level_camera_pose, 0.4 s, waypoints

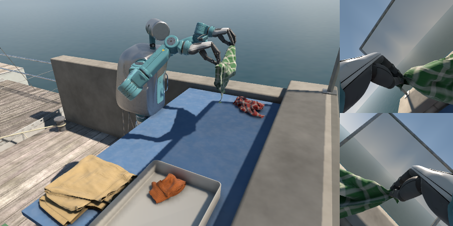R 208 296 1079, 64 72 -26, 70 -69 -20, 0, tips 15 38 124, 22 51 126, 3 48 124. L 364 295 1458, 64 73 -26, -61 68 40, 0, tips 15 -37 124, 21 -49 125, 7 -48 125. Base. Camera 752, -1 46 89, 100 3 0
R552574520564572474570431480000t500500500i500500500m500500500 L591574615564573474439568540000t500500500i500500500m500500500 B500500500

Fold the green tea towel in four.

R551574519565572473569430481000t505536481i496473486m503490494 L592574615t505463481i497525486m499511493
